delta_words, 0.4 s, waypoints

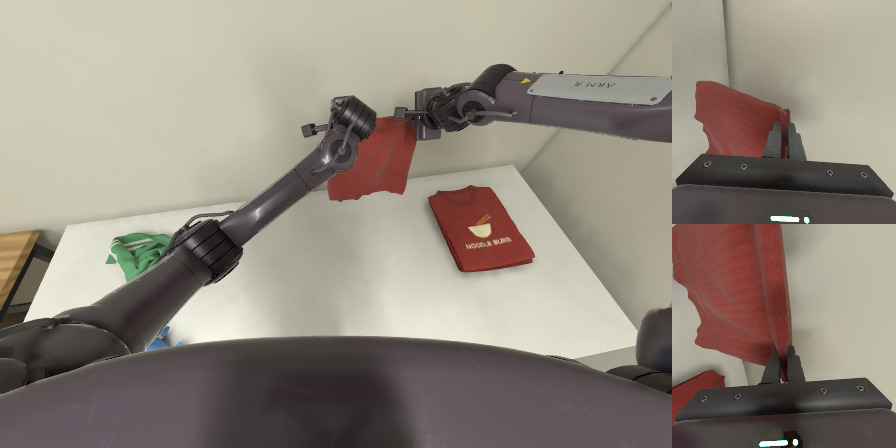R 207 435 608, -13 64 76, -10 -77 63, 8. L 7 434 575, -13 64 76, -11 -77 63, 7. Base. Head 0 58. Camera 1639, 0 85 53, 100 0 0

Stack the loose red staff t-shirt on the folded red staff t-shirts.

R right 2 away 1 tipaway 0 close 4 L right 1 away 1 tipaway 0 close 3 B511402500 E499500
